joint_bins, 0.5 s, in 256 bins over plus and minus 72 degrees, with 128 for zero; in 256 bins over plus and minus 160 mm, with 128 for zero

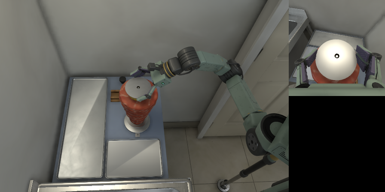R joints 42 85 -52 114 -98 80 16, 745 185 320, 51 57 -64, 79 -61 8, 104. Torso joints 607. Base. Camera 388 591 1089, 33 -43 -84, -75 -66 4

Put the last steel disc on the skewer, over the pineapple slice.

129 126 126 130 126 127 128 211 128 128 128 128
